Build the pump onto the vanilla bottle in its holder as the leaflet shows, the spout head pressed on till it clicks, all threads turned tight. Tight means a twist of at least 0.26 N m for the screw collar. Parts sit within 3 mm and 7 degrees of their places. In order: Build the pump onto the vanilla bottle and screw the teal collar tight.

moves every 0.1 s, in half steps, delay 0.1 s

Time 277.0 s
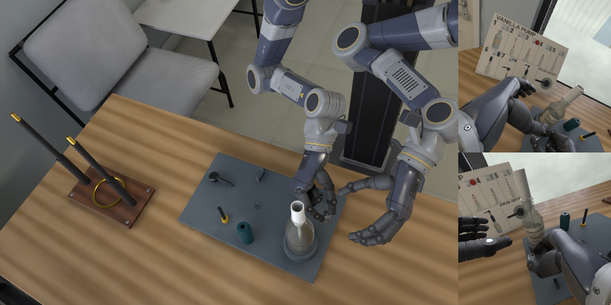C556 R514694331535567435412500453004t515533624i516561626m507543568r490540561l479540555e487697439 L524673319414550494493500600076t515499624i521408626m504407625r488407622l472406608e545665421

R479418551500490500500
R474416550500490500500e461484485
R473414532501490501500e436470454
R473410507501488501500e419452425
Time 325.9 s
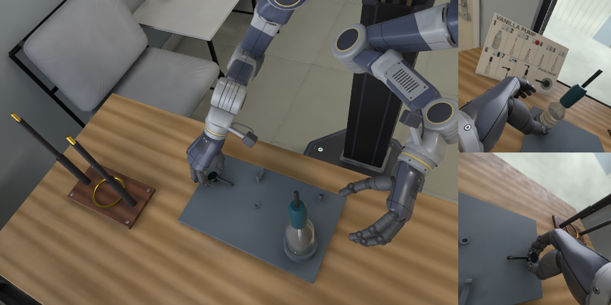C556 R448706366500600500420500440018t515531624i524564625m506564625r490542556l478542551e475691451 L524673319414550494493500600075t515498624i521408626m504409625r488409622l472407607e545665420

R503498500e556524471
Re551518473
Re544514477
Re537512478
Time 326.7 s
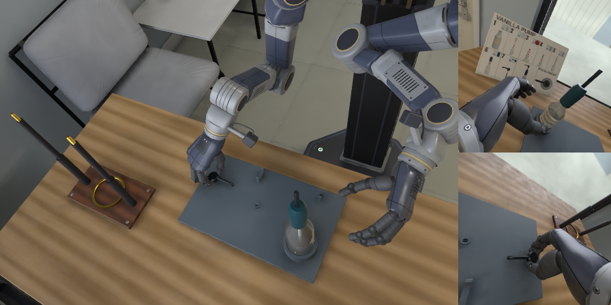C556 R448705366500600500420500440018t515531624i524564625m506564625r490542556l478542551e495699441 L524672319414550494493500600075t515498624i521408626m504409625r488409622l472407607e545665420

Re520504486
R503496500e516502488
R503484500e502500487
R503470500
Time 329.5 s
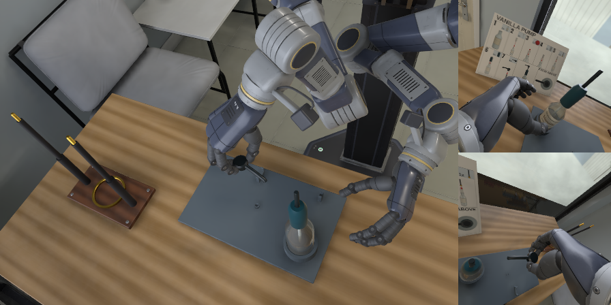C556 R479639334501600500407501464018t515531624i524564625m506564625r490542556l478542551e527655374 L524672319414550494493500600075t515498624i521408626m504409625r488409622l472407607e545665420

R576460446499512501500e557438498
R574466448500510500500e564430505
R573474449500510500500e561428511
R552490464e546456516
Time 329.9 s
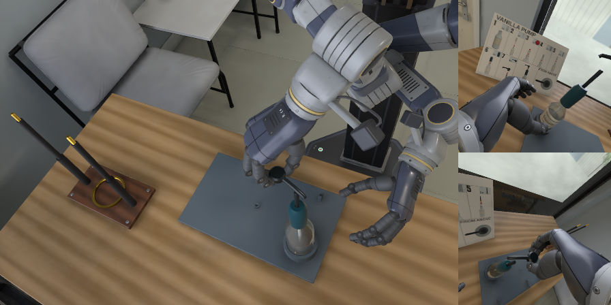C556 R495631321500600501404500472018t515531624i524564625m506564625r490542556l478542551e539641374 L524673319414550494493500600075t515498624i521408626m504409625r488409622l472407607e545665420

R520510486e525488512
R503516500e514504509
R500510503e510498504
R499504504e507498504
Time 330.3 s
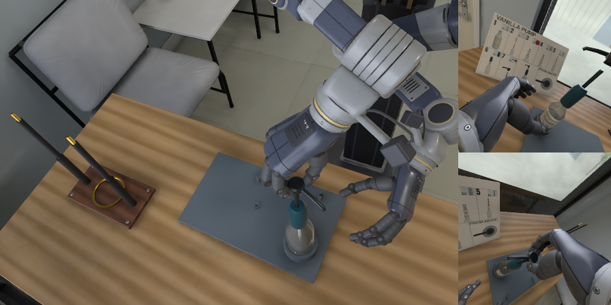C556 R500633317500600501404500473018t515531624i524564625m506564625r490542556l478542551e547636376 L524673319414550494493500600075t515498624i521408626m504409625r488409622l472407607e545665420

R500500503
hold
hold
hold
hold
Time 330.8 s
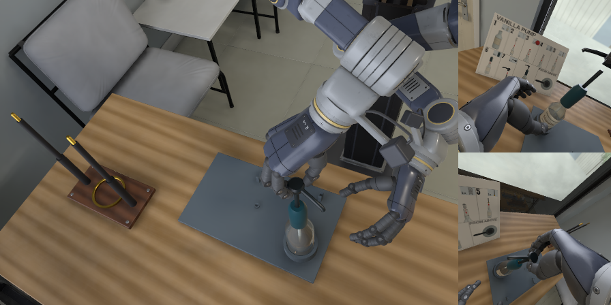C556 R500633317500600500404500473018t515531624i524564625m506564625r490542556l478542551e548636377 L524673319414550494493500600075t515498624i521408626m504409625r488409622l472407607e545665420

hold
R499498504
hold
hold
R500500503
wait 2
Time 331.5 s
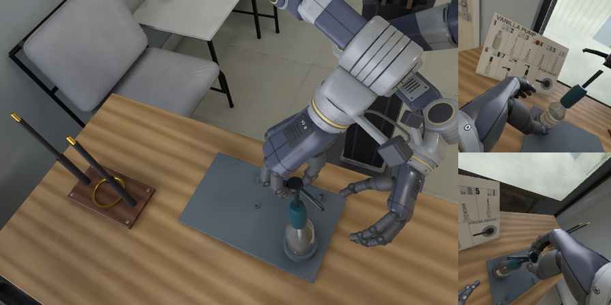C556 R499633318500600500404500473018t515531624i524564625m506564625r490542556l478542551e547636377 L524673319414550494493500600075t515498624i521408626m504409625r488409622l472407607e545665420

Re517486509
Re528474515
Re529466516
Re527466516
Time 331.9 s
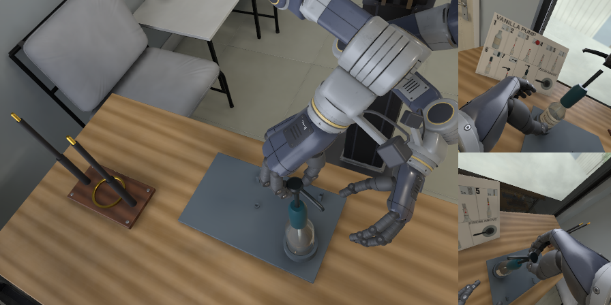C556 R499634318500600500404500473018t515531624i524564625m506564625r490542556l478542551e551633378 L524673319414550494493500600075t515498624i521408626m504409625r488409622l472407607e545665420

R500502503496504499500
R500508503490506496500e511500509
R501512504492504497500e513504510
R501512504e510500507
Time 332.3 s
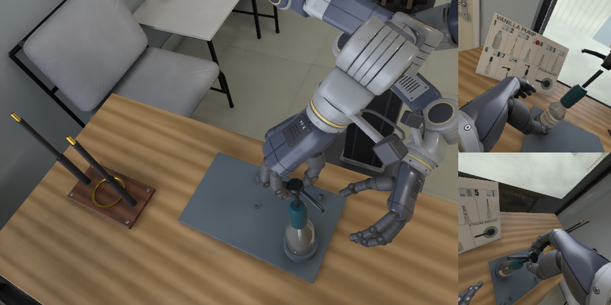C556 R499635318502600496403501476018t515531624i524564625m506564625r490542556l478542551e555629381 L524673319414550494493500600075t515498624i521408626m504409625r488409622l472407607e545665420

R500512503e507496504
R500514503e508498506 Le494494497
R500514503e506504506
R500514503
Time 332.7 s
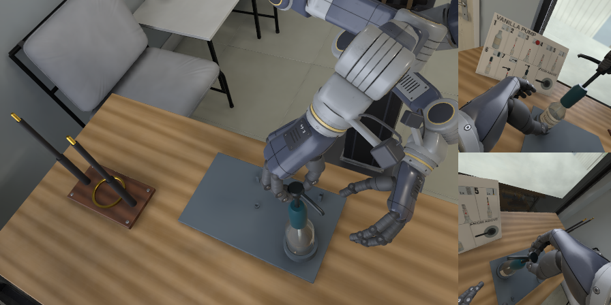C556 R499638318502600496403501476018t515531624i524564625m506564625r490542556l478542551e558629383 L524672319414550494493500600075t515498624i521408626m504409625r488409622l472407607e544665420

R501516501
R501520501e507504507
R500522500e508494506
R500524500t504532486i497482493m499485494r499501500e507496504
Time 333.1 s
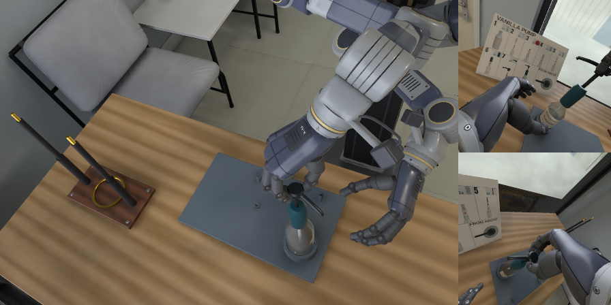C556 R499639318501600495403500476018t515531624i524564625m506564625r490542556l478542551e558629384 L525672319414550494493500600075t515498624i521408626m504409625r488409622l472407607e545664421

Ri497483494m499484493e506504506
R501520501
R501512501
R501500501
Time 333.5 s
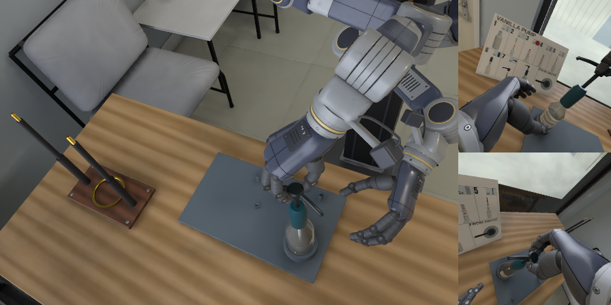C556 R499639318501600495403500476018t515531624i524564625m506564624r489543556l478542551e560627385 L524672319414550494493500600075t515498624i521408626m504409625r488409622l472407607e545664420

R500492500
R500486503
R501484504
hold
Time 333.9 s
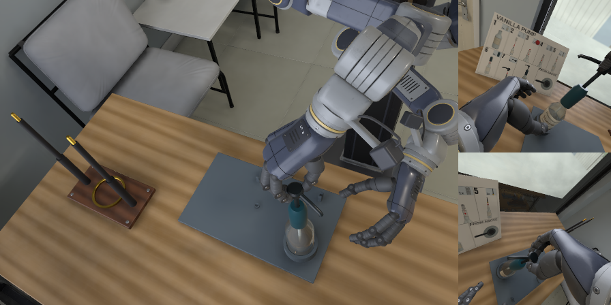C556 R499637318502600496403501476018t515531624i524564625m506564625r489543556l478542551e559626384 L524673319414550494493500600075t515498624i521408626m504409625r488409622l472407607e545664420

hold
hold
R500504503497500497500t502522493i498489497m500489496
R500510503496500496500t500505499i500497499m500497499
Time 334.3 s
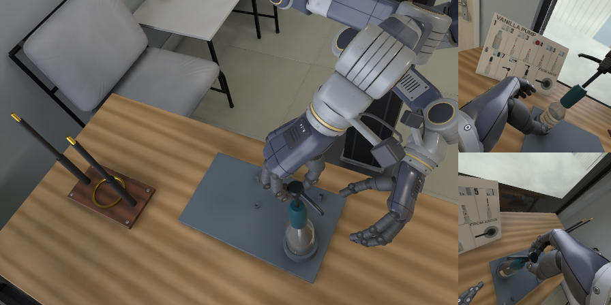C556 R499637318502600495403501476018t515531624i524564625m506564625r489543556l478542551e559626384 L524673319414550494493500600075t515498624i521408626m504409625r488409622l472407607e545664421

R500508503t500499500i500501500m500501500
Rt500498500i500502500m500502500
Rt500498500i500504500m500503500
R500494503t500495500i500505500m500505500r500500501l500500501 L501498501
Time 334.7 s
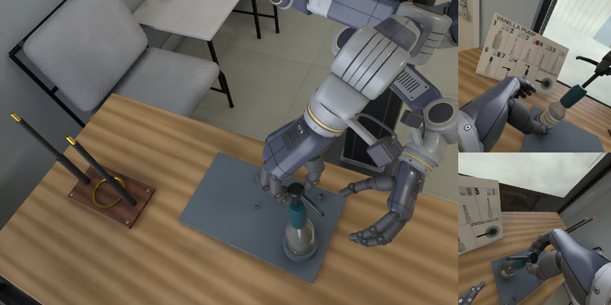C556 R499638318504600494403502476024t515527624i525566626m506566625r489543556l478542551e559626385 L524673319414550494493500600075t515498624i521408626m504409625r488409622l472407607e545664421

R501480504t500487500i499513500m500514500r500498503 L508494503
R497464508496500499500t500484500i499515500m500516500r500499503l501498505 L514490503
R484458527487494496500m500511500r500498506l501499503e510474510 L517490503
R472458546479488493500l501497504 L518490505
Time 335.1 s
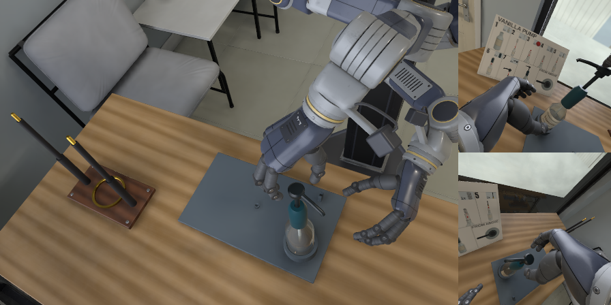C556 R499633319505600492403503475052t515514625i524581626m506581625r490542559l478540554e559624384 L526671319414550494493500600075t515498624i521408626m504409625r488409622l472407607e544664420

R465470559473484490500r500500503l501498503 L518488505
R461482566470484490500r500500502e514496514 L517488503
R461488566470484492500r500500502e504506504 L514490503
R461490560470484492500r500500502l500501501e493506493 L516490502
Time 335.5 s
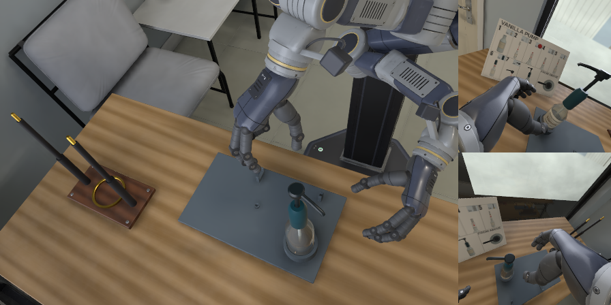C556 R491627331514595472407504463058t515510624i524583626m506583625r490540564l479538558e563621389 L530669319414550494493500600075t515498624i521408626m504409625r488409622l472407607e544666417

R469492546477488494500e485506484
R480492534485492495500l500501501e486500486 L504498501
R491496520492496500500e496500496
R498500507497500500500
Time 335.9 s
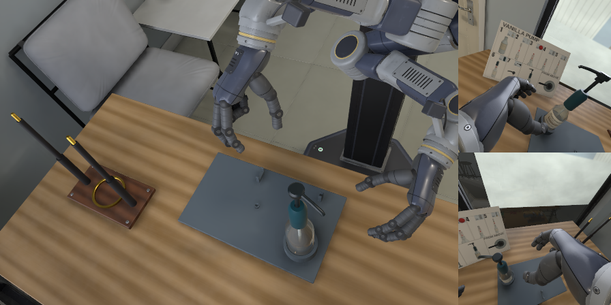C556 R485625339521589459410501455058t515510624i524583626m506583625r490541566l479539559e561622387 L532668319414550494493500600075t515498624i521408626m504409625r488409622l472407607e543666415

hold
hold
hold
hold
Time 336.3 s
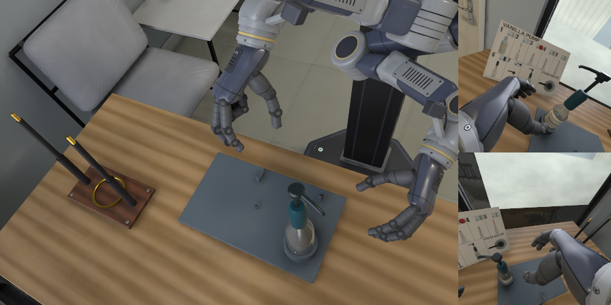C556 R485625339521589459410500456058t515510624i524583626m506583625r490541566l478539559e561622387 L532668319414550494493500600075t515498624i521408626m504409625r488409622l472407607e543666415

L500498503
L499498504
hold
hold
hold
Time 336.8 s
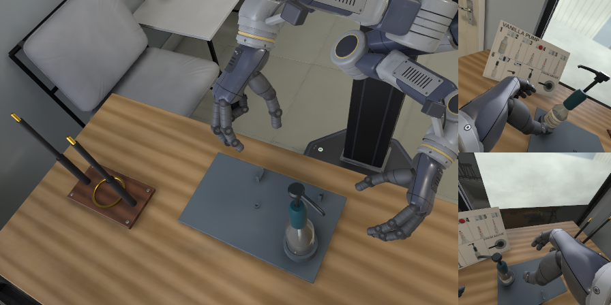C556 R485625339521589459410500456058t515510624i524583626m506583625r490541566l478539559e561622387 L532668319414550494493500600075t515498624i521408626m504409625r488409622l472407607e543666416

hold
hold
hold
hold
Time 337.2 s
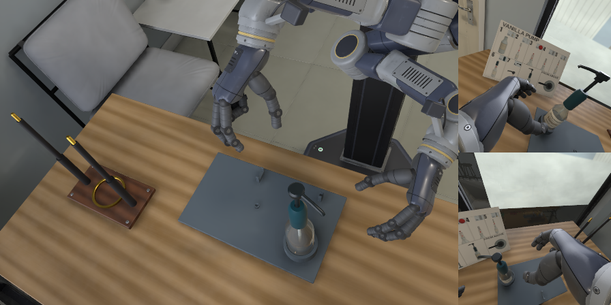C556 R485625339521589459410500456058t515510624i524583626m506583625r490541566l478539559e561622387 L532668319414550494493500600075t515498624i521408626m504409625r488409622l472407607e543666416

hold
hold
hold
hold
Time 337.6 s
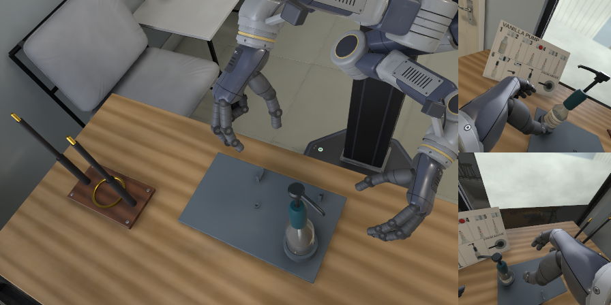C556 R485625339521589459410500456058t515510624i524583626m506583625r490541566l478539559e561622387 L532668319414550494493500600075t515498624i521408626m504409625r488409622l472407607e543666416

done
